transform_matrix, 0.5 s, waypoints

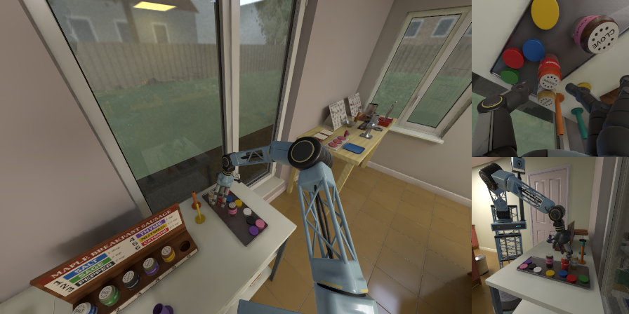R 736 438 125, -4 24 -97, -100 -2 4, 60, tips 0 -43 176, 30 124 157, 0 40 178, -30 124 157. Base. Camera 27 219 929, 81 14 -57, 17 -99 0
matrix: 0.012 -0.999 -0.041 0.736 -0.971 -0.021 0.237 0.438 -0.238 0.037 -0.971 0.125; gripper: 0.060; thumb: 0.000 -0.043 0.176; index: 0.030 0.124 0.157; middle: 0.000 0.040 0.178; ring: -0.030 0.124 0.157
base: 0.000 0.000 0.000

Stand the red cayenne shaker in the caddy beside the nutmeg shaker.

matrix: 0.000 -0.999 -0.038 0.736 -0.972 -0.009 0.236 0.438 -0.236 0.037 -0.971 0.125; ring: -0.030 0.123 0.158
